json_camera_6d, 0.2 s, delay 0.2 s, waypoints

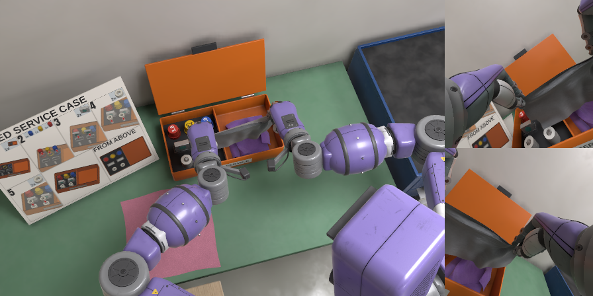R 139 -84 1261, -11 -8 99, -24 -97 -10, 0, tips 14 37 125, 24 50 126, 6 51 126, -10 43 56. L -49 -36 1242, -10 -8 99, 22 97 11, 0, tips 14 -36 126, 20 -48 125, 4 -50 126, -12 -47 122. Base. Camera 1300, -3 -41 -91
{"right": {"position": [0.139, -0.084, 1.261], "rotation": [-0.964, 0.251, -0.084, -0.243, -0.965, -0.099], "gripper": 0.000, "thumb": [0.014, 0.037, 0.125], "index": [0.024, 0.050, 0.126], "middle": [0.006, 0.051, 0.126], "ring": [-0.010, 0.043, 0.056]}, "left": {"position": [-0.049, -0.036, 1.242], "rotation": [0.970, -0.231, 0.078, 0.223, 0.969, 0.105], "gripper": 0.000, "thumb": [0.014, -0.036, 0.126], "index": [0.020, -0.048, 0.125], "middle": [0.004, -0.050, 0.126], "ring": [-0.012, -0.047, 0.122]}, "base": [0.000, 0.000, 0.000]}

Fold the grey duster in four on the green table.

{"right": {"position": [0.145, -0.053, 1.270], "rotation": [-0.963, 0.258, -0.081, -0.250, -0.963, -0.099], "gripper": 0.000, "thumb": [0.016, 0.056, 0.118], "index": [0.021, 0.043, 0.122], "middle": [0.005, 0.043, 0.122], "ring": [-0.010, 0.044, 0.056]}, "left": {"position": [-0.042, -0.005, 1.250], "rotation": [0.970, -0.232, 0.076, 0.224, 0.969, 0.100], "gripper": 0.000, "thumb": [0.017, -0.059, 0.118], "index": [0.020, -0.040, 0.121], "middle": [0.004, -0.044, 0.123], "ring": [-0.012, -0.047, 0.122]}, "base": [0.000, 0.000, 0.000]}
